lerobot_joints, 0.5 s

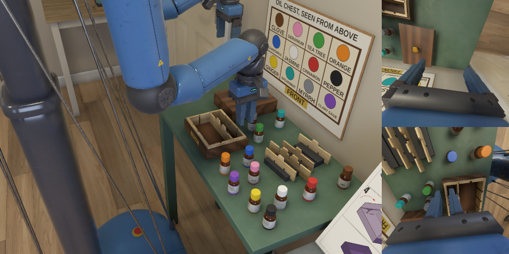R joints -22 -1 97 0 -96 -71, 404 -82 103, 0 1 -100, -100 -5 0, 20. L joints 2 13 99 0 -112 -2, 505 231 210, 0 0 -100, 0 100 0, 94. Torso joints 831. Base. Camera -34 -762 657, 30 75 -59, 92 -38 -1
{"right_j1.pos": -22.2, "right_j2.pos": -1.0, "right_j3.pos": 96.8, "right_j4.pos": 0.3, "right_j5.pos": -95.6, "right_j6.pos": -70.9, "right_grip.pos": 22, "left_j1.pos": 2.1, "left_j2.pos": 12.9, "left_j3.pos": 99.1, "left_j4.pos": 0.0, "left_j5.pos": -111.9, "left_j6.pos": -2.1, "left_grip.pos": 100, "t1.pos": 830.5, "forward.pos": 0.0, "left.pos": 0.0, "turn_left.pos": 0.0}

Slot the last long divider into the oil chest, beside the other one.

{"right_j1.pos": -3.4, "right_j2.pos": 5.0, "right_j3.pos": 87.8, "right_j4.pos": 0.1, "right_j5.pos": -92.8, "right_j6.pos": -94.0, "right_grip.pos": 22, "left_j1.pos": 2.1, "left_j2.pos": 12.9, "left_j3.pos": 99.0, "left_j4.pos": 0.0, "left_j5.pos": -111.9, "left_j6.pos": -2.1, "left_grip.pos": 100, "t1.pos": 830.5, "forward.pos": -0.1, "left.pos": -0.1, "turn_left.pos": 0.0}
